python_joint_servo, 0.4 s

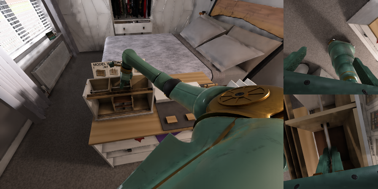R joints 49 32 -24 68 91 -111 -11, 575 -321 1003, 18 27 -95, 83 -56 0, 7. L joints 92 61 -85 120 129 -114 97, 390 269 1133, 0 0 -100, 0 -100 0, 110. Torso joints 444. Base. Head -43 46. Camera 94 -55 1482, 51 -47 -72, -68 -73 0
right.servo_j([0.849, 0.550, -0.419, 1.180, 1.581, -1.940, -0.190])
right.gripper.move(0.007)
left.servo_j([1.601, 1.065, -1.487, 2.092, 2.253, -1.995, 1.686])
left.gripper.move(0.110)
torso.move(0.444)
base.move(0.000, 0.000, 0.000)
head.move(-0.749, 0.806)

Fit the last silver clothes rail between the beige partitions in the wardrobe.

right.servo_j([0.842, 0.548, -0.418, 1.174, 1.570, -1.927, -0.201])
right.gripper.move(0.000)
head.move(-0.747, 0.807)
